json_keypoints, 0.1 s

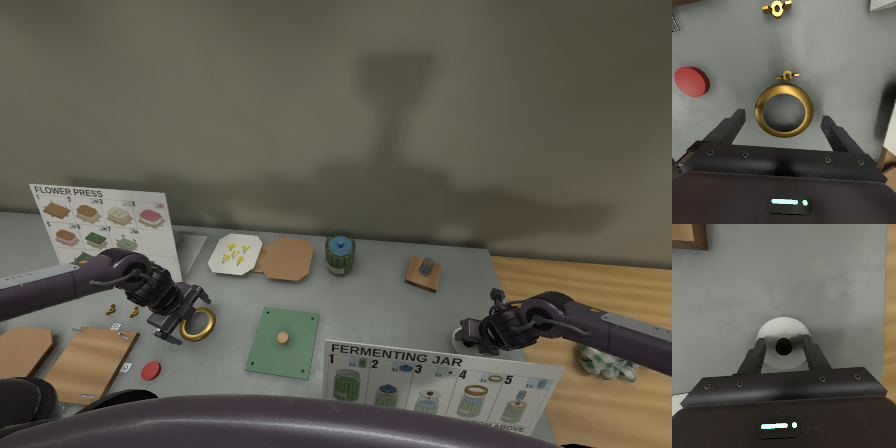R 355 -342 865, 14 -2 -99, -13 -99 0, 52. L 325 434 884, -1 0 -100, 97 -25 0, 110. Base. Head 6 50. Camera 131 8 1595, 63 6 -77, 10 -100 0
{"right": {"points": [338.8, -340.1, 983.5, 360.0, -306.6, 864.6, 350.5, -378.2, 864.7]}, "left": {"points": [325.4, 434.1, 1004.0, 387.7, 417.5, 883.7, 261.9, 450.4, 884.3]}, "base": [0.0, 0.0, 0.000], "head": [0.099, 0.880]}

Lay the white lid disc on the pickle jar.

{"right": {"points": [338.7, -340.0, 980.0, 357.4, -326.3, 861.1, 353.1, -358.2, 861.2]}, "left": {"points": [325.2, 434.2, 1004.0, 387.5, 417.5, 883.7, 261.7, 450.5, 884.3]}, "head": [0.100, 0.877]}
